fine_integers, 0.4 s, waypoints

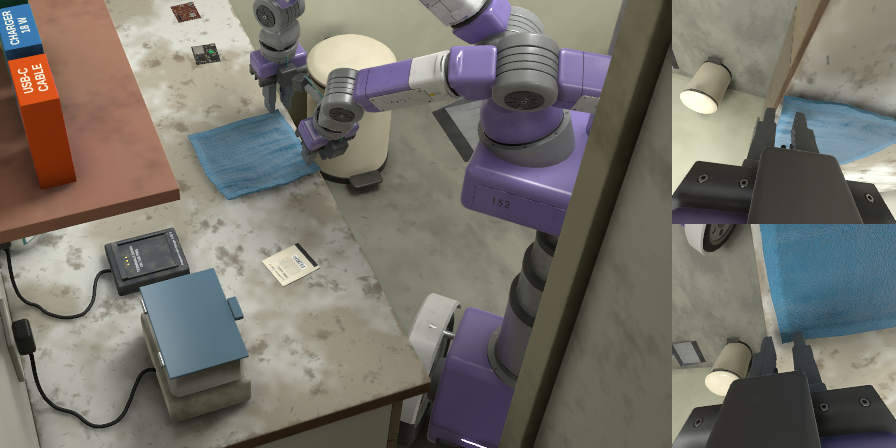R 1 -590 872, -2 -3 -100, 77 -64 0, 22. L 106 -470 876, -25 -32 -91, 79 -62 0, 21. Camera 1368 25 2164, -64 -23 -74, -37 93 4
78,-58987,87186,28333,13220,-507,2243,10613,-46977,87613,26124,12707,-5586,2123

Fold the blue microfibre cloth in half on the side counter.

79,-58987,85386,28288,13278,-522,2243,10688,-47163,85813,26072,12747,-5575,2039
